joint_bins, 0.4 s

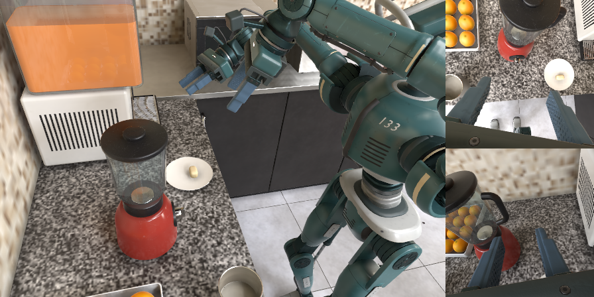R joints 139 63 -124 118 -111 44 -122, 546 -237 373, 84 23 -49, 22 -97 -7, 40. L joints 148 13 -115 74 -49 76 -141, 493 20 493, 43 -17 -89, -27 -96 5, 70. Torso joints 480. Camera 680 582 832, -23 -74 -63, -97 25 6

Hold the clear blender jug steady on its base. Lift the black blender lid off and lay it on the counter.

91 127 122 100 104 41 106 92 111 123 119 122 110 90 114 162 128
